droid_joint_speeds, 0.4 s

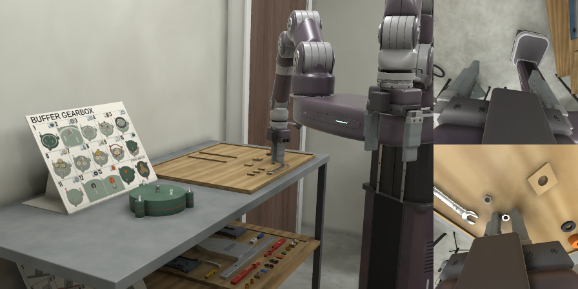R joints 109 50 49 53 0 28 -114, -82 -595 22, 0 1 -100, 10 -100 -1, 24. L joints 39 -5 28 128 0 29 -39, 246 340 274, 0 0 -100, 0 -100 0, 94. Torso joints 864. Base. Camera 973 1089 483, -41 -89 -20, -91 42 1

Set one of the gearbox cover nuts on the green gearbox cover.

[0.00, -0.02, 0.00, 0.01, 0.00, 0.01, 0.00, 0.92, 0.00, 0.00, 0.00, 0.00, 0.00, 0.00, 0.00, 0.00, 0.000, 0.000, 0.000, 0.000]
